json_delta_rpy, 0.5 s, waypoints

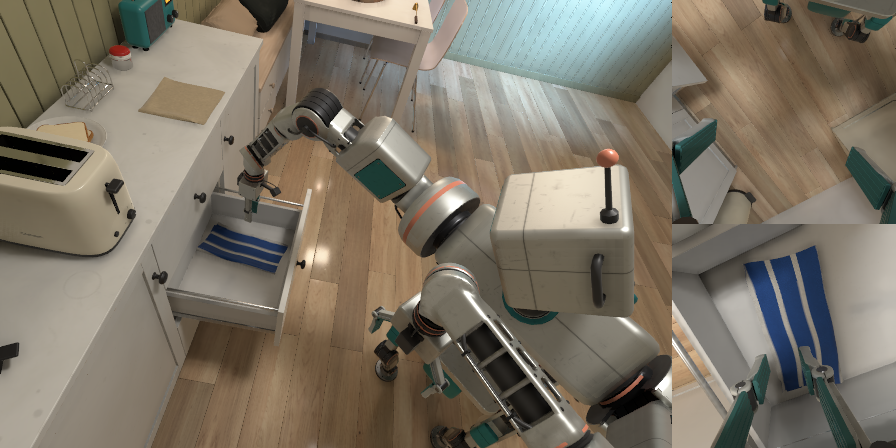R 406 -797 529, 3 -2 -100, 83 56 1, 38. L 489 -79 835, 0 0 -100, 0 100 0, 144. Camera 878 -5 1572, -51 -43 -75, -77 61 17

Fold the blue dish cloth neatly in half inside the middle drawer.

{"right": {"position": {"x": 55.4, "y": -127.1, "z": -116.2}, "rotation": {"roll": -23.5, "pitch": -14.6, "yaw": 6.4}, "grip": 0.23}, "left": {"position": {"x": -0.1, "y": -0.2, "z": 0.0}}}
